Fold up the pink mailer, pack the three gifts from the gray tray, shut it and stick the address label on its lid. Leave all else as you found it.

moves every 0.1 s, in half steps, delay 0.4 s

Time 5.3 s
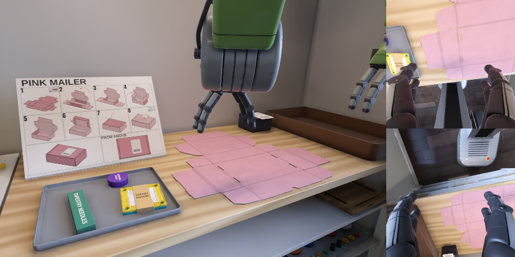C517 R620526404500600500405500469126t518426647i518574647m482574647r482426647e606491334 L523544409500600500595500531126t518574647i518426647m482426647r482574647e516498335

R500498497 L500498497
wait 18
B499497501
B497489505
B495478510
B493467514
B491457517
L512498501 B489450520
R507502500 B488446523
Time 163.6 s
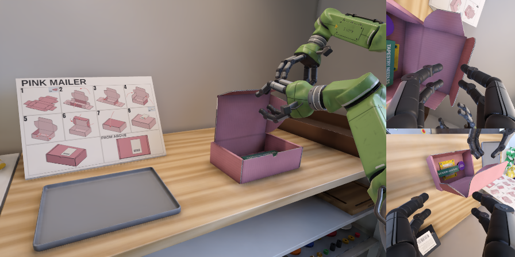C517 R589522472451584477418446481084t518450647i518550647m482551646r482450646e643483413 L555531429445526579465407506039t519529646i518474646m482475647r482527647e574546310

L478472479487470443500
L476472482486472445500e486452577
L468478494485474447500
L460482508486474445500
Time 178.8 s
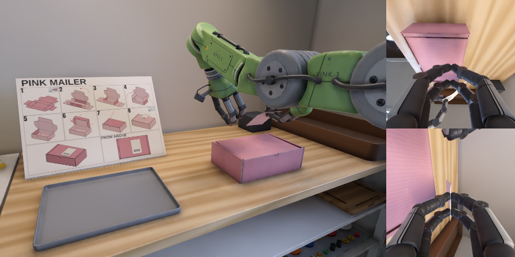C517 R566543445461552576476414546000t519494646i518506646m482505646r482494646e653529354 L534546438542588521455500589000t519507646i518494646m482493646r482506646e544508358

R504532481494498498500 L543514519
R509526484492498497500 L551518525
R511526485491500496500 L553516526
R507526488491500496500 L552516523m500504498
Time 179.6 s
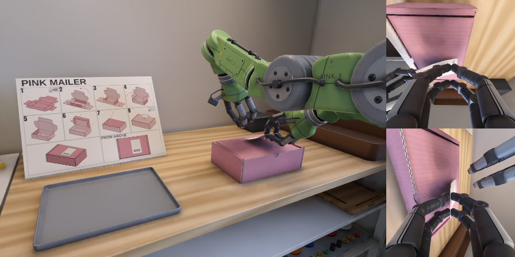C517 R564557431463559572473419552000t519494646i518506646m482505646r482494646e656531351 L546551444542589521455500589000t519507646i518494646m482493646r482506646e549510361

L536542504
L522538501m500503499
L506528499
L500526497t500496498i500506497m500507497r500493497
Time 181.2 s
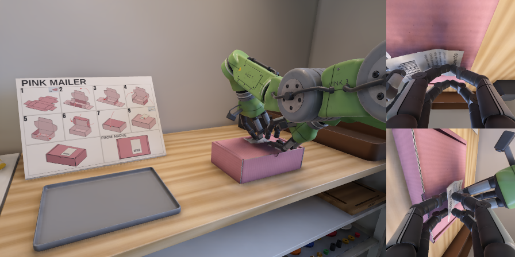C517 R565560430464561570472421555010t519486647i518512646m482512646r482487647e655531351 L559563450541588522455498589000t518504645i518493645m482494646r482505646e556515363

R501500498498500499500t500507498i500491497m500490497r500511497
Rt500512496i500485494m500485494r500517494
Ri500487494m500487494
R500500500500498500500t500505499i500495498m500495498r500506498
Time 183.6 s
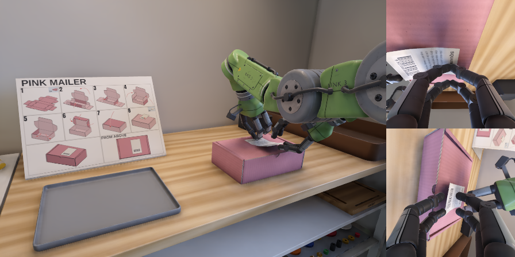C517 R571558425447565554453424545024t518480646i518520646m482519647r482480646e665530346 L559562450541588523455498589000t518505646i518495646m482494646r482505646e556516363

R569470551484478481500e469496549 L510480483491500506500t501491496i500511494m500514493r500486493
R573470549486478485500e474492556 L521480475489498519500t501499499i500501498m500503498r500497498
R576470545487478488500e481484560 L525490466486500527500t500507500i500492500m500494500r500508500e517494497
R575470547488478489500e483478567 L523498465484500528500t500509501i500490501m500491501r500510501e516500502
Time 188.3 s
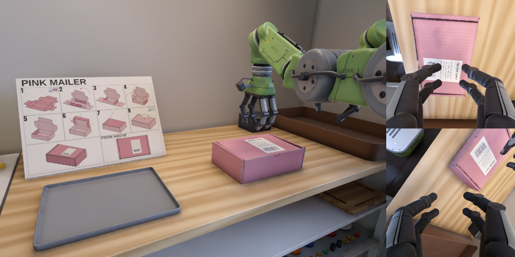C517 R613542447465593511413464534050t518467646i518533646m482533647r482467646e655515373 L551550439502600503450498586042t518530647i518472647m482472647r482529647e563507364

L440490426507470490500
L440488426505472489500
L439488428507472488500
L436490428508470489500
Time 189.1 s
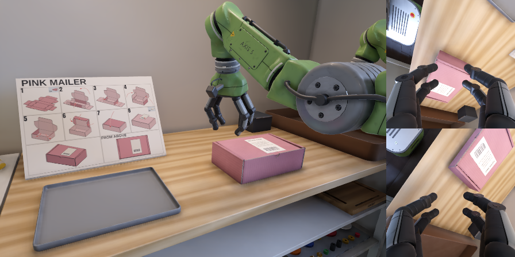C517 R613542447465593511413464534050t518467646i518533646m482533647r482467646e655515373 L525544409514597519418500557050t518533647i518467646m482467647r482533647e555512336

hold
hold
hold
hold
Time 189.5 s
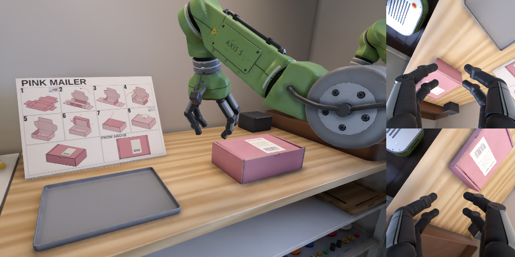C517 R613542447466593511413464534050t518467646i518533646m482533647r482467646e655515373 L515542397516595528409503542050t518533647i518467646m482467647r482533647e553512327

hold
hold
hold
hold
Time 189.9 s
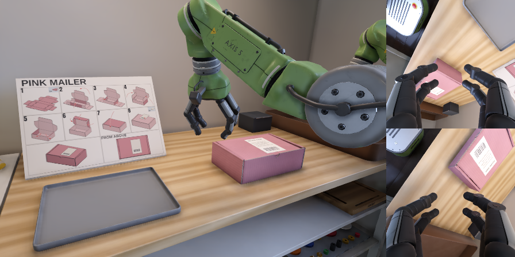C517 R613542448466593511413464534050t518467646i518533646m482533647r482467646e655515373 L515543397516595527409503542050t518533647i518467646m482467647r482533647e553512327

hold
hold
hold
hold
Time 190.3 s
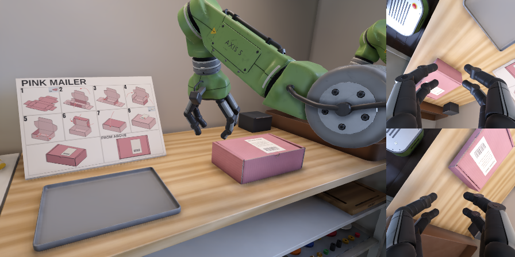C517 R613542447466593511413464534050t518467646i518533646m482533647r482467646e655515373 L515543397516595527409503542050t518533647i518467646m482467647r482533647e553512327

hold
hold
R501498498
hold
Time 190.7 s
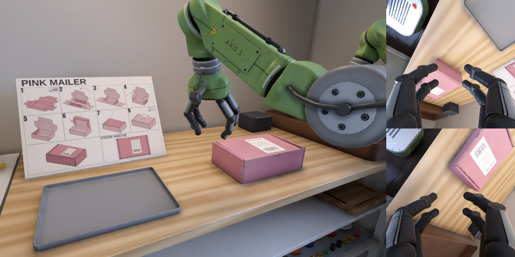C517 R613542447466593511413464534050t518467646i518533646m482533647r482467646e655515373 L515543397516595527409503542050t518533647i518467646m482467647r482533647e553512327

done
